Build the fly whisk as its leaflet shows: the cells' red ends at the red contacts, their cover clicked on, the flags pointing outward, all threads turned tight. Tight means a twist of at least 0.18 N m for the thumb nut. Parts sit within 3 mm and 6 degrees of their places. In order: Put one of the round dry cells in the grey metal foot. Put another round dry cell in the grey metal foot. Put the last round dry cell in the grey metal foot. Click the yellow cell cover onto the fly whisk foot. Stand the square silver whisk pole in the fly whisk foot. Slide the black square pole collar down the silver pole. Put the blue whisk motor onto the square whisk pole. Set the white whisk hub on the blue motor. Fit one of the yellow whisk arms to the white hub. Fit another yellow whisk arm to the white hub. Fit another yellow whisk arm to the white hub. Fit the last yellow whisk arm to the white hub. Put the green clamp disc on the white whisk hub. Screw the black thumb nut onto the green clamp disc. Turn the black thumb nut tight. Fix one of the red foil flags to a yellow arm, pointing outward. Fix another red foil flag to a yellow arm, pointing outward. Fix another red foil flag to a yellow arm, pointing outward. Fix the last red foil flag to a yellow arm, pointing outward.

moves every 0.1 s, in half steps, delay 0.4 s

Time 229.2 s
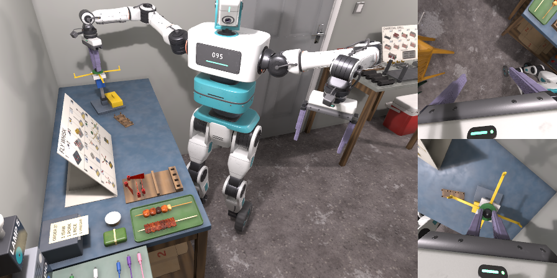C537 R357659606500600500446499584026e424592638 L596638431500600500411500545128e643581489

R500502498498612500500
R498502498500612500500e500492498
R498502500500614500500
R500502500500614500500
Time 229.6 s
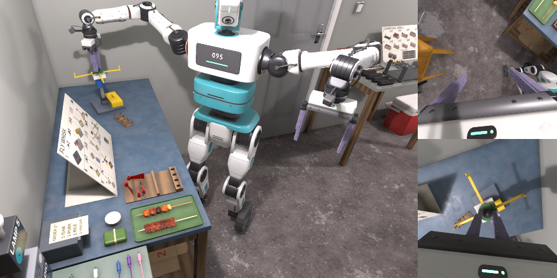C537 R357659606500600500529500596026e425590638 L596638431500600500411500545128e643581489

R500502500500612500500e502492498
R500502500500612500500
R500502500500614500500
R500502500500610500500
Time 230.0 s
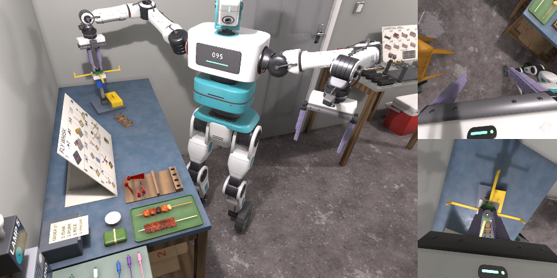C537 R357659606500600500592500540026e425587637 L596638431500600500411500545128e643581489

R500502500500594500500e501490496
R500502500500572500500
R500502500498540500500
hold
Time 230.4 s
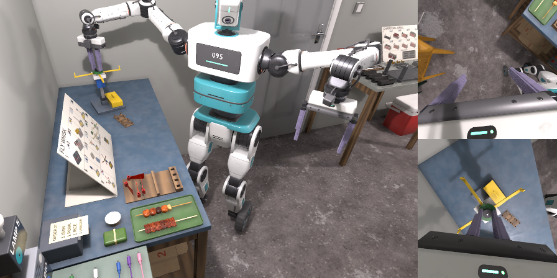C537 R357660606500600500590500457026e425583636 L596638431500600500411500545128e643581489

hold
R500502498500500498510
hold
hold
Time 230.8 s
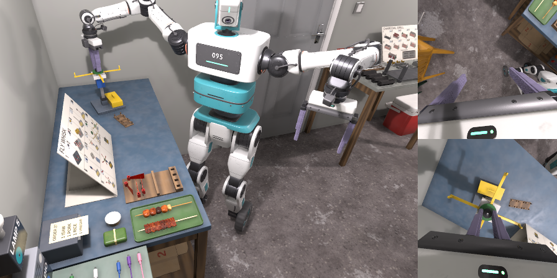C537 R357660606499600500571500429026e425583636 L596638431500600500411500545128e643581489

hold
hold
hold
R500498502500494500500
